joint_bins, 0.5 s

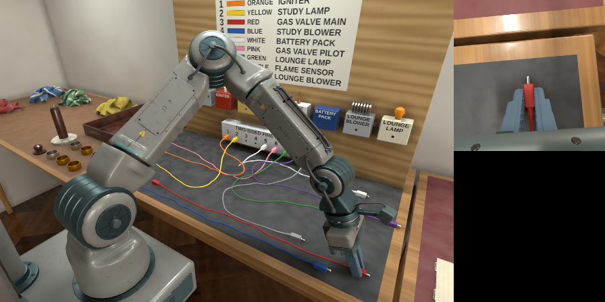R joints 4 50 -57 114 60 28 -6, 370 -421 15, -1 -38 -93, -100 0 1, 12. Torso joints 454. Base. Camera -132 -440 528, 72 52 -46, 57 -82 -3

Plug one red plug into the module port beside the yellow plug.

92 106 105 139 108 138 125 0 128 128 128 128
